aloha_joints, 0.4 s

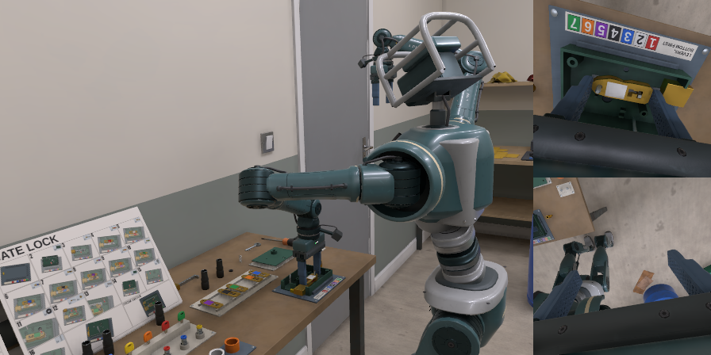R joints 7 139 20 91 -37 109 -163, 311 -358 504, 0 0 -100, 0 -100 0, 110. L joints 91 31 -116 117 78 -67 -92, 356 100 27, 0 0 -100, 0 100 0, 73. Torso joints 440. Base. Camera -287 1182 595, 57 -79 -21, -82 -58 -5
[1.587, 0.545, -2.025, 2.038, 1.368, -1.168, -1.607, 0.66, 0.116, 2.427, 0.356, 1.585, -0.646, 1.901, -2.849, 1.00, 0.440, 0.000, 0.000, 0.000]

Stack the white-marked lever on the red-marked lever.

[1.575, 0.544, -2.032, 2.030, 1.352, -1.159, -1.607, 0.62, 0.116, 2.428, 0.356, 1.584, -0.646, 1.901, -2.849, 1.00, 0.440, 0.000, 0.000, 0.000]
